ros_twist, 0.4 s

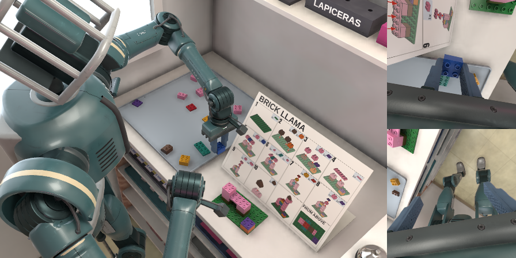R 298 -77 214, -7 26 -96, -5 -96 -26, 110. L 393 267 106, 0 0 -100, -80 -61 0, 30. Base. Camera 347 -661 1120, -3 70 -71, 100 3 -1

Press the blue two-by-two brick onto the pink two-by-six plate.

right_twist: {linear: {x: 0.000, y: 0.000, z: 0.000}, angular: {x: 0.00, y: 0.00, z: 0.00}}
right_gripper: {position: 0.110}
left_twist: {linear: {x: 0.072, y: -0.221, z: 0.023}, angular: {x: 0.01, y: -0.01, z: 0.16}}
left_gripper: {position: 0.000}
cmd_vel: {linear: {x: 0.000, y: 0.000}, angular: {z: 0.000}}
